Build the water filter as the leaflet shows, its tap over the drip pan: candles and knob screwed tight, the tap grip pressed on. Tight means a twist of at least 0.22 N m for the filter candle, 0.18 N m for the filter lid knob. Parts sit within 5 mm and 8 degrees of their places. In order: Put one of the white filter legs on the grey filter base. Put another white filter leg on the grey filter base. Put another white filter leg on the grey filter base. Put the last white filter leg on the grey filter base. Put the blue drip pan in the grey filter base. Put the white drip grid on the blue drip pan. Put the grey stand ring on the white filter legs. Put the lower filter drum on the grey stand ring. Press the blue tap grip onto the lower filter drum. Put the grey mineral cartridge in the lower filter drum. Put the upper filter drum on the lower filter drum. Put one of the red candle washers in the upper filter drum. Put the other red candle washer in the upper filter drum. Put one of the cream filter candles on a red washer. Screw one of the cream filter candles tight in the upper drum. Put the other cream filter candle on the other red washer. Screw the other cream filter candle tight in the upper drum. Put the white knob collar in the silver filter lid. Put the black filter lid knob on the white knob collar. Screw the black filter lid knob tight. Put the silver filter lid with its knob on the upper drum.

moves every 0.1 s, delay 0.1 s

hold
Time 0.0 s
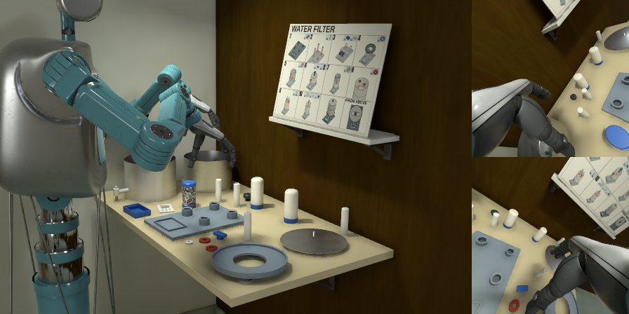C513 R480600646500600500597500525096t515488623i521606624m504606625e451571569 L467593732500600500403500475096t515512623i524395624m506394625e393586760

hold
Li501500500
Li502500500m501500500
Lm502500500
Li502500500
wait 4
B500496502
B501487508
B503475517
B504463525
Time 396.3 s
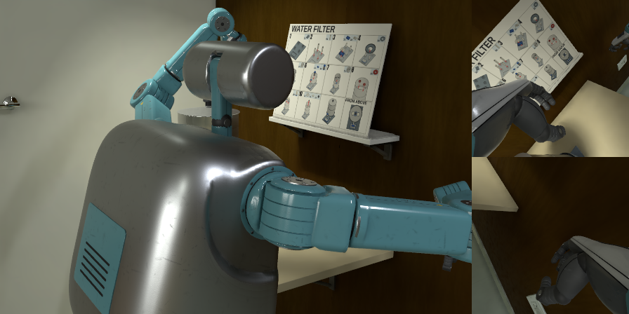C513 R625639553500600500558500581020t516523606i517572608m506543574e595582463 L513548637500600500408500461046t515484624i524423625m506423625e442552624

done
